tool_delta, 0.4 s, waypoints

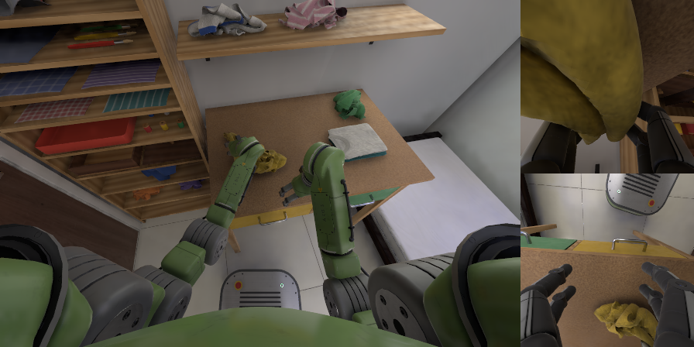R 140 607 298, -4 99 14, -96 1 -29, 100, tips 18 -58 147, 18 58 147, -18 57 147, -18 -58 147. L -115 655 573, -33 66 68, -90 0 -43, 2, tips 19 11 144, 18 -8 143, -18 -10 144, -18 8 144. Base. Head 0 57. Camera 1524, 0 84 54, 100 0 0

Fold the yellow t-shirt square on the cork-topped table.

R499500500500500500501t500501500i500500500m500500500r500500500 L498485503498500499498t499480489i500527484m500529482r500471482 B489526486
